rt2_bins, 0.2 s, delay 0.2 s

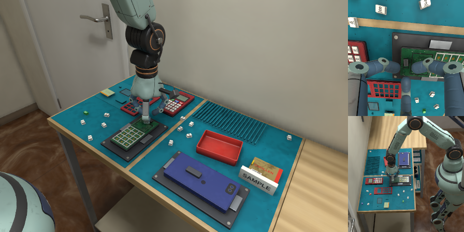R 447 -1 40, 1 1 -100, -90 43 0, 23, tips 0 -20 132, 17 10 132, -17 10 132. Base. Camera 34 -376 471, 66 44 -61, 58 -81 4

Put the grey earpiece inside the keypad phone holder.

0 129 127 128 133 132 63 214 128 128 128 128 128 128 128 128 128 128 128 128
